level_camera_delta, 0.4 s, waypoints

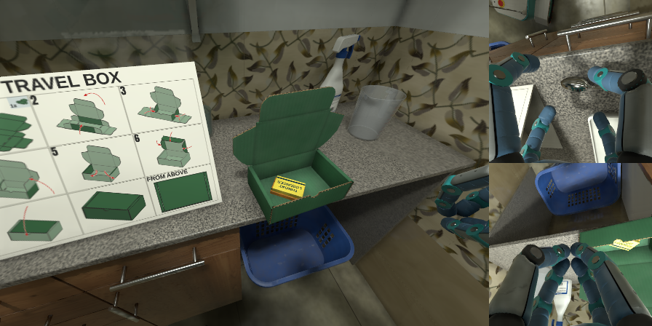R 243 181 112, 8 91 40, -69 -24 68, 7, tips 0 -10 123, 10 0 127, 0 10 123, -10 0 123. L -530 284 85, 20 98 1, -64 14 -75, 52, tips 0 33 124, 48 0 123, 0 -33 123, -48 0 123. Base. Head 12 42. Camera 358, 0 67 74, 100 0 0

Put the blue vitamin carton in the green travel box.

R500500501500500500501t500499500i500500500m500500500r500500500 L421494554502515512501i500500501m500500500r500500500 B500500500
